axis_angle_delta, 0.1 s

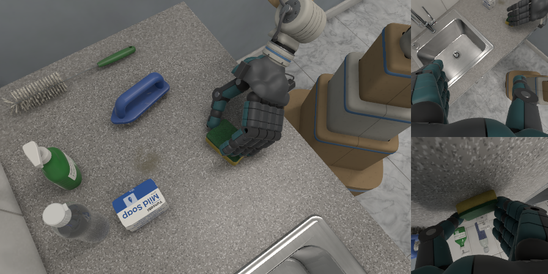R 443 -527 50, 66 -35 -67, 67 67 31, 72, tips 0 -51 181, 43 47 184, 14 47 184, -14 47 184, -43 47 184. L 637 -62 317, 12 -52 -85, -99 -7 -9, 156, tips 0 97 180, 43 -93 183, 14 -93 183, -14 -93 183, -43 -93 183. Camera 716 -533 637, -39 -7 -92, -19 98 1

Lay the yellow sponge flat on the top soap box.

right position: 0.2 -0.2 1.3; rotation: -0.80 0.48 0.36 0.1; gripper: 6.9; thumb: 0.0 0.2 0.0; index: 0.0 -0.1 0.0; middle: 0.0 -0.1 0.0; ring: 0.0 -0.1 0.0; little: 0.0 -0.1 0.0
left position: 0.0 0.0 0.0
